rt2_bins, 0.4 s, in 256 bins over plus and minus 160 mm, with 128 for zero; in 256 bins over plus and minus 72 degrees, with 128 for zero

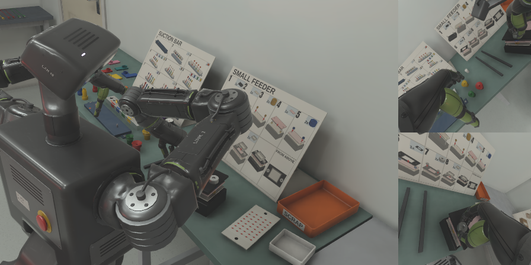R 383 52 907, 3 -3 -100, 67 -74 4, 18, tips 15 31 123, 24 65 125, 6 64 124, -10 40 62, -21 39 56. L 382 332 961, 1 0 -100, -91 42 -1, 96, tips 15 12 123, 21 -106 124, 4 -106 125, -13 -107 122, -28 -104 102. Base. Camera -315 -624 1563, 66 56 -50, 67 -74 5

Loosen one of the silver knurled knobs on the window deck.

0 128 128 128 128 127 181 251 128 129 128 127 126 127 128 127 127 128 128 126 127 129 126 128 128 128 128 128 128 0 128 128 128 128 128 128 128 128 128 128 128 128 128 128 128 128 128 128
